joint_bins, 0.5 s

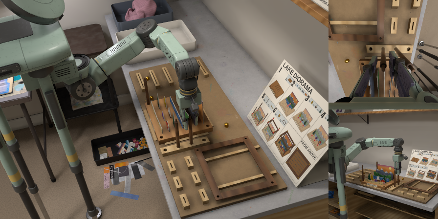R joints -8 111 83 101 68 93 3, 565 -351 150, 0 0 -100, -99 14 0, 30. Torso joints 617. Base. Camera 117 -1370 1126, 25 73 -63, 92 -39 -9

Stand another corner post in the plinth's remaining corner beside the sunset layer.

128 121 137 134 136 119 126 64 128 128 128 128
